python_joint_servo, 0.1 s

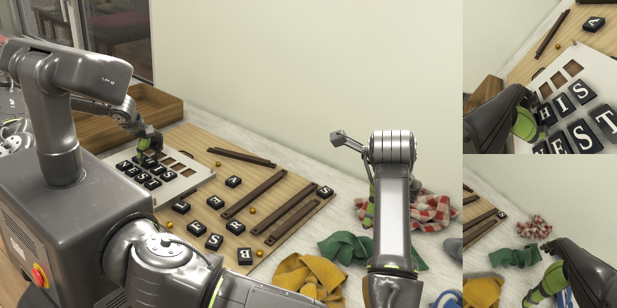R joints 77 70 -42 103 -105 93 -154, 481 -387 219, 0 0 -100, 100 0 0, 96, tips 15 -12 123, 21 106 124, 4 106 125, -13 107 122, -28 104 102. L joints 119 72 -124 125 63 -66 57, 429 314 48, -10 11 -99, -99 -1 10, 24, tips 14 -19 124, 15 -72 125, 6 -45 63, -10 -43 56, -22 -42 51. Torso joints 301. Base. Camera -211 -552 724, 66 54 -52, 66 -75 5
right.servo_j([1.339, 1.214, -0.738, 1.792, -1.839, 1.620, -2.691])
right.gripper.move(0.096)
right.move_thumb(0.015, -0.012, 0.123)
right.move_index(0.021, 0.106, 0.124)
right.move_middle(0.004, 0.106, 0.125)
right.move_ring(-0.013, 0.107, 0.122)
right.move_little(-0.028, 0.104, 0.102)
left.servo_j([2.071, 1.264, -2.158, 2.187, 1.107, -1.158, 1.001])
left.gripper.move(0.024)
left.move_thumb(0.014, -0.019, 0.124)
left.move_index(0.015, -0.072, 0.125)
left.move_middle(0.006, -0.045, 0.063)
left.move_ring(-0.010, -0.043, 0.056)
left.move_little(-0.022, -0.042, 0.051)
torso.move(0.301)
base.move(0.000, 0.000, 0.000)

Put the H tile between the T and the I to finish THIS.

right.servo_j([1.338, 1.214, -0.738, 1.792, -1.839, 1.620, -2.692])
left.servo_j([2.050, 1.363, -2.155, 2.219, 1.054, -1.057, 1.004])
left.gripper.move(0.009)
left.move_thumb(0.015, -0.023, 0.124)
left.move_index(0.015, -0.069, 0.125)
left.move_middle(0.006, -0.044, 0.063)
